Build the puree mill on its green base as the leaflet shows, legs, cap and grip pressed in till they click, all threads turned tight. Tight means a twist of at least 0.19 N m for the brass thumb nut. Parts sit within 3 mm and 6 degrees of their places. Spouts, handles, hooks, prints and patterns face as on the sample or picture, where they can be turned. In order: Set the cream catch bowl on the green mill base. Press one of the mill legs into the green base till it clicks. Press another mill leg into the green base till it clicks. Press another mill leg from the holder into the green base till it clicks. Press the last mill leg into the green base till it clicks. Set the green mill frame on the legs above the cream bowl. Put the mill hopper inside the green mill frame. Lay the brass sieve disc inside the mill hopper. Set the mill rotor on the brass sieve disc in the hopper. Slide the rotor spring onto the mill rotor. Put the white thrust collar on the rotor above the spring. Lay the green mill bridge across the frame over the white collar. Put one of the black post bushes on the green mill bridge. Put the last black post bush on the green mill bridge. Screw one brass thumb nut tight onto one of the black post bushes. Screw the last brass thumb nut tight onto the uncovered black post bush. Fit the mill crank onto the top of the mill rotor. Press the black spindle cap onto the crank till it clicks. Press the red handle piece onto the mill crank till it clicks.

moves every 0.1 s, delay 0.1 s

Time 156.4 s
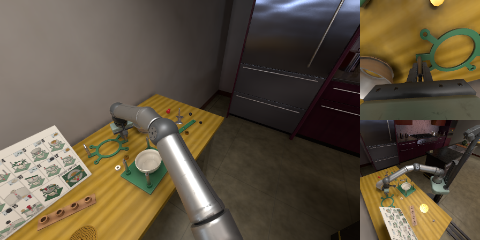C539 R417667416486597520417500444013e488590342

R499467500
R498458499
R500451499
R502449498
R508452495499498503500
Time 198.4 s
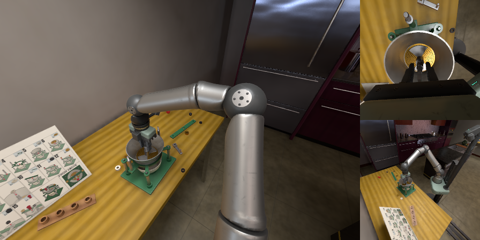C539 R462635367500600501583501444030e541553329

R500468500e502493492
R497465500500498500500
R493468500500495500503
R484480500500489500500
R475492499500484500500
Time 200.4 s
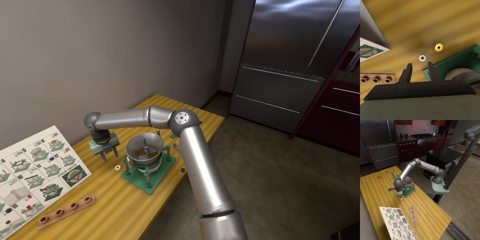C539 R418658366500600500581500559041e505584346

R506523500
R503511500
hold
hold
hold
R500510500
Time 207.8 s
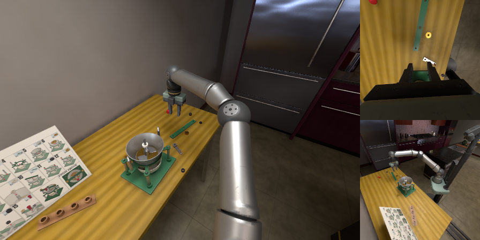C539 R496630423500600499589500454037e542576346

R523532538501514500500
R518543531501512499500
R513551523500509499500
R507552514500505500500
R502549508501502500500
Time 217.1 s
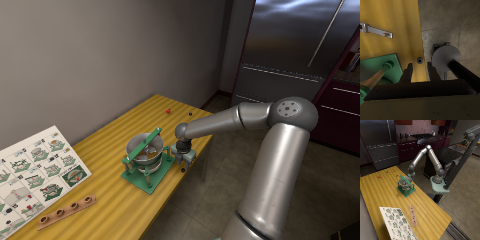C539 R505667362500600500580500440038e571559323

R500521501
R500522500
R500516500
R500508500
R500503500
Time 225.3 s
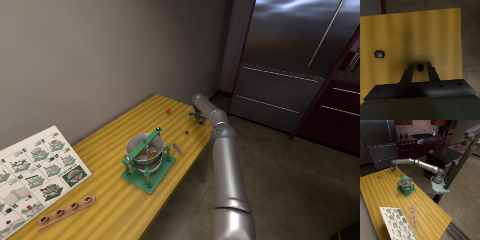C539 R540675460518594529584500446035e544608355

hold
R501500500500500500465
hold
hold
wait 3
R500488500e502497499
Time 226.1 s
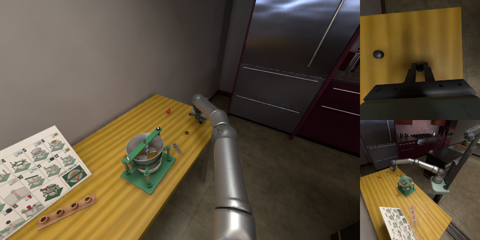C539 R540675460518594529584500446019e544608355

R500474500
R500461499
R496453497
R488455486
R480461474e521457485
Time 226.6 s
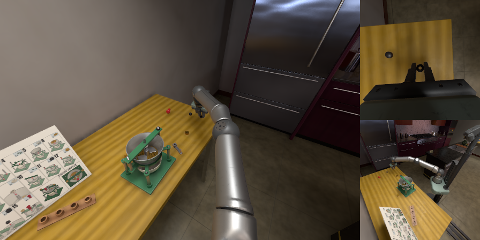C539 R540662460518594529584500446019e544600353

R474470465500499500500
R469477460
R467481457499499500500
R466481456
R466481456499499501500e504469480
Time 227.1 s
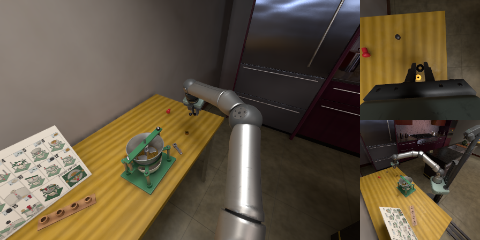C539 R524643441519594530585500447019e554576343

R466480456e502471480
R466481456e497472481
R466481456499499500500e494473481
R466480456e492475481
R465480456e490476481
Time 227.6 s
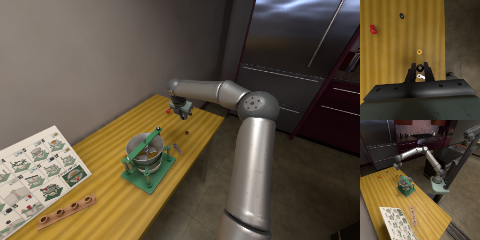C539 R505632416518594530586500449019e553559332

R465481457500499500500e489478482
R466480457
R466480456499499500500
R466480457
R466481457499499500500e486485483
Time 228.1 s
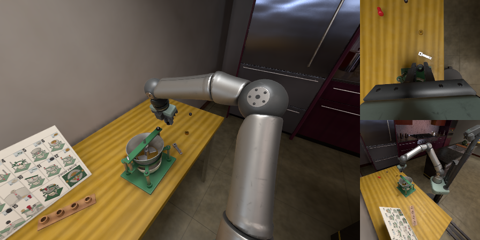C539 R486621392517594530587500450019e546546321

R466480457e486486484
R466480457500499500500e485486484
R467481457
R467481457499499500500
R467481458
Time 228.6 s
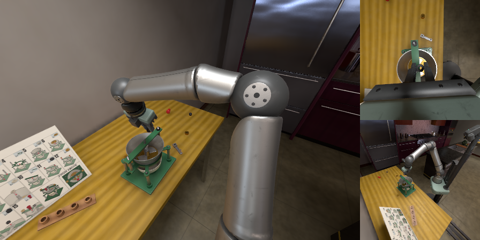C539 R467610368517594531587500451019e537538311

R470485462500499501500
R474492467
R480509474e487502502
R485524482
R493527491
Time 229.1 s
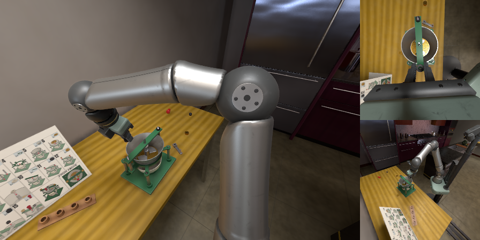C539 R452605349516594531588501453019e528535306

R498522497500499500500
R500513500
hold
hold
hold
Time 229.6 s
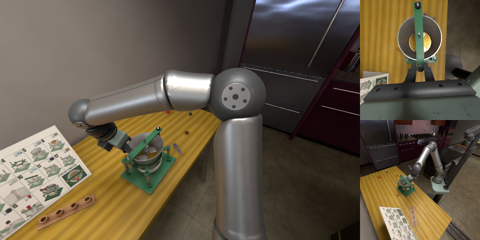C539 R450615346516594531588500453019e526536309

R500510500
R501520500
R500520501
R500514500
R500512500
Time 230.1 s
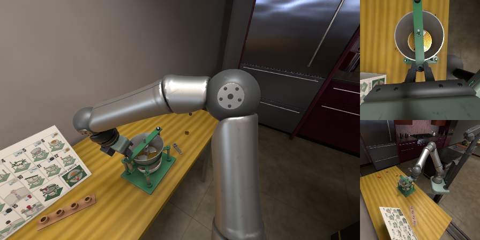C539 R450622346516594531588500453019e525538311

R500511500
R500510500
R500509500
hold
hold
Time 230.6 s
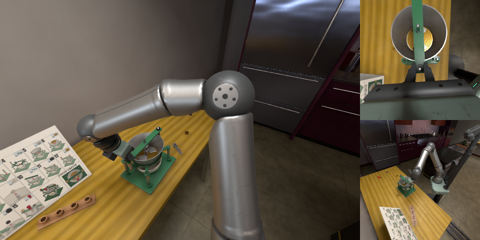C539 R450627346516594531588500453019e524539313

hold
R500500500500500500513
R500498500e502501503
R500489500
R500480501
R497481504499499500500
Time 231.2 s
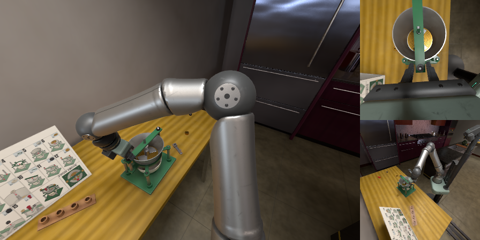C539 R450624346516594531588500453032e524539313

R492489510497498500503
R485500519495496501500
R479507526494495502500
R472512534492493502500
R467514540490491502505e478540540
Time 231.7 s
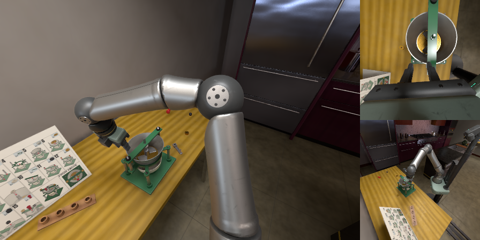C539 R444621354513596525591499458035e522544320

R466516543490491503500e475545538
R467518542490491504503
R471526539491491504500
R476536535492491504500
R487548526494493504500
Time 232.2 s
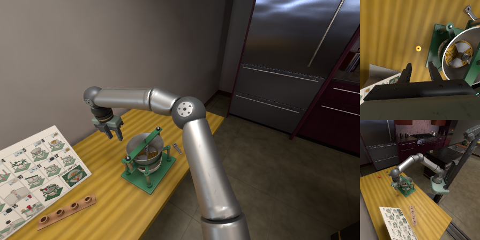C539 R425633378504600505597497476043e508568339

R497556515496495503500e499535518
R506556506e509527515
R511551499500499501500
R510538496500500501500
R507524497
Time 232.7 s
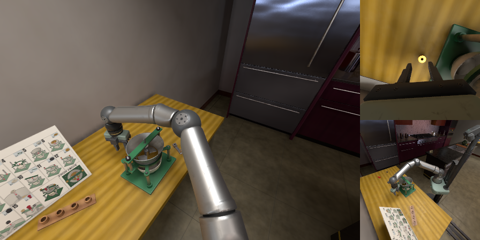C539 R426662383501600500599499483043e506585347

R504512498
hold
hold
hold
R500510500
R500520500
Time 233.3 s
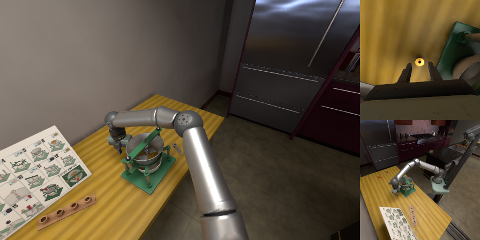C539 R428667383500600500598500482043e509586348

R499522500
R500516500
R500509500
hold
hold
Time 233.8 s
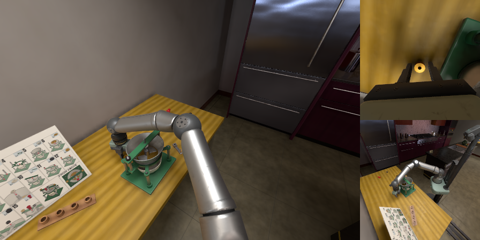C539 R428675383500600500598500482043e507591350

R500499500500500500460
R500499500500500500460
R500500500500500500463
hold
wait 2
R499491500
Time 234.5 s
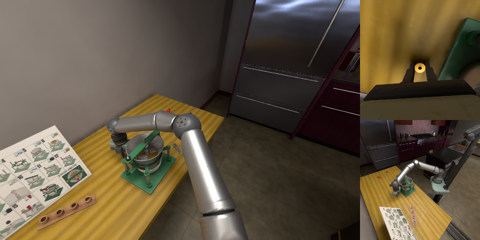C539 R428676383500600500598500482027e507590350

R497482501e502495498
R493472503
R489465506
R485454505500499500500
R486448503500498500500
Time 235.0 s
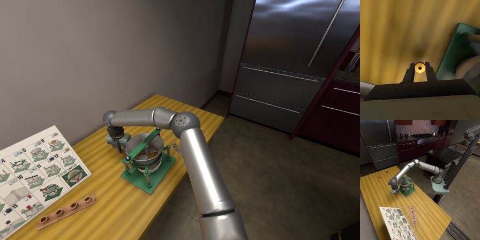C539 R425666384500600500598500482027e505587348

R495448493500495500500e498480491
R506451482500492500500e513474492
R518459473500490500500e526469492
R525468466500488500500e535468491
R528473463500487500500e537470490
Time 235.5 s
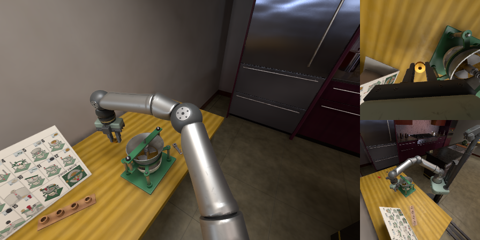C539 R425637378500600500600500494027e508574343

R529473462499487500500e536472488
R529473461499486499500e535474486
R530474461499486499500e534476484
R528476464499487500500e532479483
R525477468499489500500e528483484
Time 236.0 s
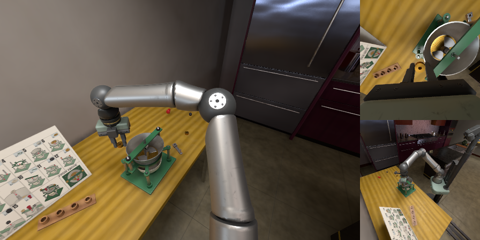C539 R439623359500600501598500517027e528558335

R519482475499492500500e521488488
R512489483500494500500e513493492
R506495492
hold
R500500500499500500500
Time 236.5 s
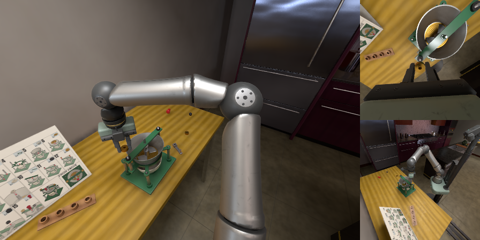C539 R449614345500600501594500534027e539552329

hold
R500501500
R500507501
R499514501
R499518500
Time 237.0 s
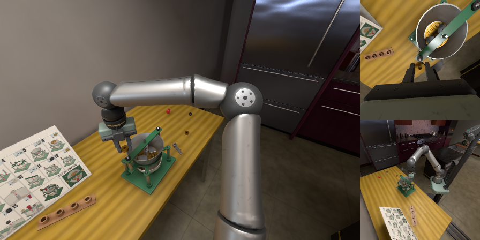C539 R449615345500600500594500534027e538552329

R500519500
R500514500
R500509500
R500507500
R500506500500502500500
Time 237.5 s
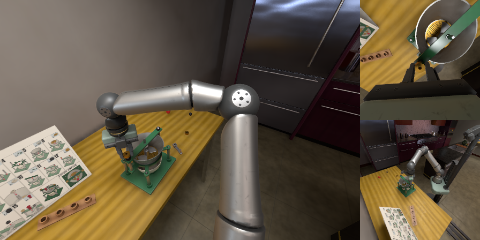C539 R449623345500600500594500534027e538555331

R500503500500515500500
R500501500500530500500
R500501500500542500500e494484485
R500501500500550500500
R500501500500553500500
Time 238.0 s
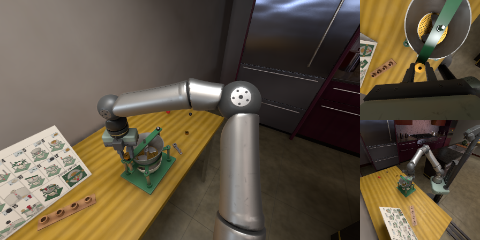C539 R449625345500600500600500493027e536550327

R500501500500554500500
R500501501500553500500e489484479
R500501501500553500500
R500501501500554500500
R501501500500554500500
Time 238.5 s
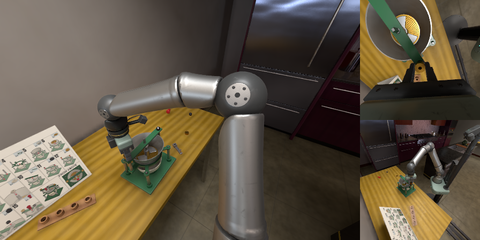C539 R449625345500600500546500411027e530540315

R501501500500554500500e489490483
R501501500500554500500
R501501500500553500500
R501501500500553500500
R501501500500554500500
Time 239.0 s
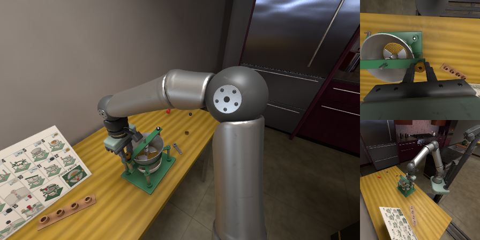C539 R449625345500600500456500410027e524534304

R501501500500554500500e492497491
R501501500500553500500
R501501500500554500500
R500501500500554500500
R500501500500553500500
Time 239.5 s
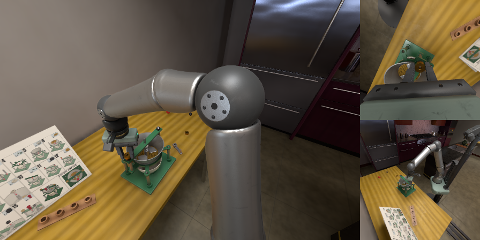C539 R449625345500600500400500503027e519531298

R500501500500553500500
R500501500500554500500
R500501500500554500500
R500501500500553500500e497499497
R500501500500553500500
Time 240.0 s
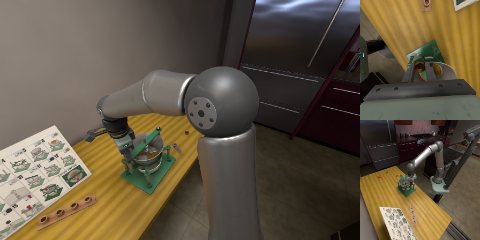C539 R449625345500600500451500587027e514530293

R500501500500553500500
R500501500500546500500
R500501500500536500500
R500501500500520500500
hold
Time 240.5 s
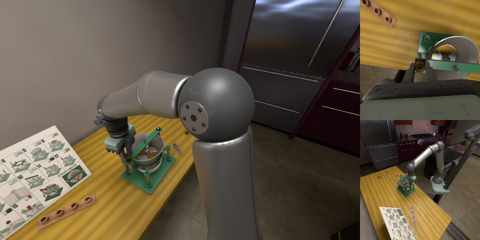C539 R449625345500600500538500593027e512530291

hold
R500501500500485500511
R501500500500468500500
R501500500500455500500
R500499500500448500500
